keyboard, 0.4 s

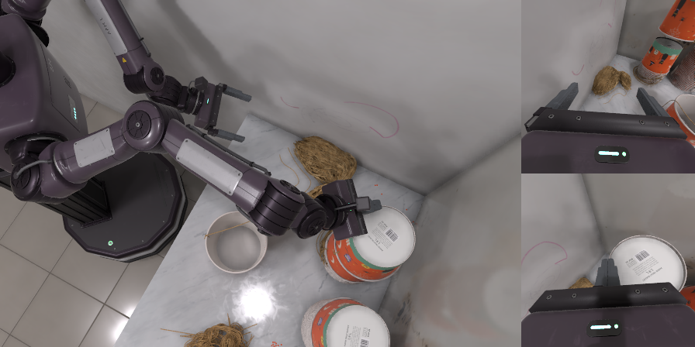R 239 864 203, 78 58 22, 22 7 -97, 0. L -47 1019 478, 90 41 -14, -14 -3 -99, 110. Camera 1262, 0 95 30, 100 0 0

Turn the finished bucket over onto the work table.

R> a7 r25 s11 i5 e15
